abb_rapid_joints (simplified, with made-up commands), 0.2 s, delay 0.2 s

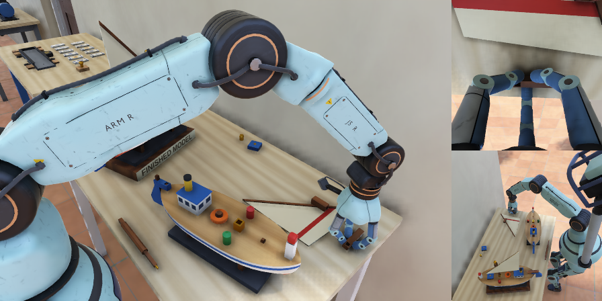R joints 24 55 71 5 46 -1, 545 -257 18, 0 0 -100, 89 -45 0, 16, tips 0 -13 145, 12 8 145, -18 10 149. Torso joints 278. Base. Camera 7 -449 614, 53 63 -57, 76 -65 -1
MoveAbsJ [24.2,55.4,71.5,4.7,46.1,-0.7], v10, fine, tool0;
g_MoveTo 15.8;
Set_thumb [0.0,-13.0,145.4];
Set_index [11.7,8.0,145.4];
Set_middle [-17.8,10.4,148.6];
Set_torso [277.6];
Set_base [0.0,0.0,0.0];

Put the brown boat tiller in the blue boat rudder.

MoveAbsJ [24.4,44.7,87.9,3.5,26.5,3.1], v400, fine, tool0;
g_MoveTo 0.8;
Set_thumb [0.0,-9.9,144.4];
Set_index [8.4,9.8,144.4];
Set_middle [-10.6,4.8,145.4];
